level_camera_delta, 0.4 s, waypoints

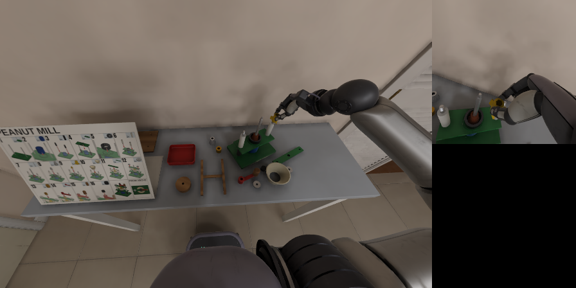R 205 332 361, -46 88 8, 17 0 99, 5, tips 13 27 105, 13 51 105, 6 37 53, -9 35 48. Base. Head -4 54. Camera 574, 0 81 59, 100 0 0

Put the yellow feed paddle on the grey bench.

R572588516500515501495t501513496i502487496m500500500r500501499 B500500500
